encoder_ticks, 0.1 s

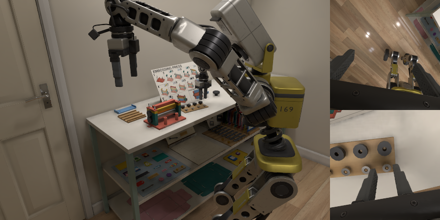R joints 96 99 -104 91 -91 82 33, 306 -578 69, 0 0 -100, -65 -76 0, 30. L joints -33 147 49 58 130 -112 16, 458 317 442, 0 0 -100, 0 -100 0, 110. Torso joints 369. Base. Camera 157 985 622, 24 -89 -38, -97 -25 -5
3141,3170,870,3080,1012,2985,2426,30,1675,3718,2609,2709,3529,779,2226,110,369,0,0,2048

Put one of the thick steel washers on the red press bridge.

3133,3176,864,3092,1010,2972,2431,30,1675,3718,2609,2710,3529,779,2226,110,369,0,0,2048
